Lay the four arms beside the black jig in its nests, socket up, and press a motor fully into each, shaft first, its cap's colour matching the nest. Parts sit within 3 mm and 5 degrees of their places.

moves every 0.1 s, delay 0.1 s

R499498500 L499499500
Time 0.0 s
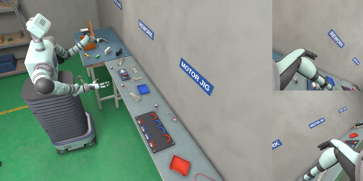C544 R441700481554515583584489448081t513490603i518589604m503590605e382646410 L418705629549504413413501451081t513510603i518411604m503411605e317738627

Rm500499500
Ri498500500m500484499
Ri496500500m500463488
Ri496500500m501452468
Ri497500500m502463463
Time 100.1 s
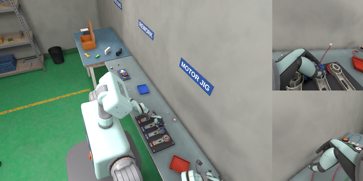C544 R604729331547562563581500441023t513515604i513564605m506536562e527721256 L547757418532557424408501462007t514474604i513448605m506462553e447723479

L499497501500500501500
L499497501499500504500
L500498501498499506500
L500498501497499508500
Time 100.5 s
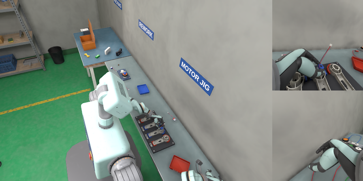C544 R604729331547562563581500441023t513515604i513564605m506536562e527721255 L547756419530557424408498462007t512474604i513448605m506462553e448722480

L500498501496500509500
L500498501496500508500
L500499501498499507500t501490498i502510497
L500500500499499505500t501493499i501506499
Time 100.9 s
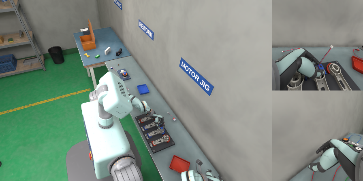C544 R604729331547562563581500441023t513515604i513564605m506536562e527721255 L547756419524556421409485461007t510474604i513448605m506462553e453718483

L500501500499500502500t501492498i501507498
L500500500499501500500i500505498m500500501
L501500500499502500500t502490498i501507498
L502500500498503500500t502488497i501508498
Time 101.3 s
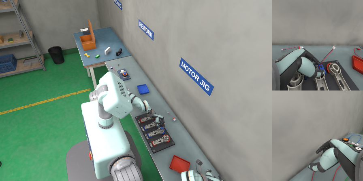C544 R604729331547562563581500441023t513515604i513564605m506536562e527721255 L547756419522556420410480461008t510475605i513448605m506462553e454717483

L503500500497502498500t501487496i501509497m500500499
L500501501494502491500t501485496i501510497
L497501501491502484500t500484495i501511496
L496502502491502480500i502511496
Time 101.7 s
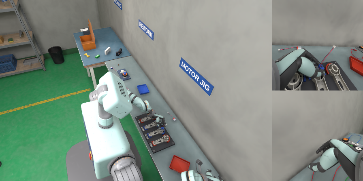C544 R604729331547562563581500441023t513515604i513564605m506536562e527721255 L548756419522550416408483466008t512476605i513449605m506462553e455716484

L495502501493502480500
L495501499498496484500
L496501499501491490500t499484495i502512496
L497501501503497496500
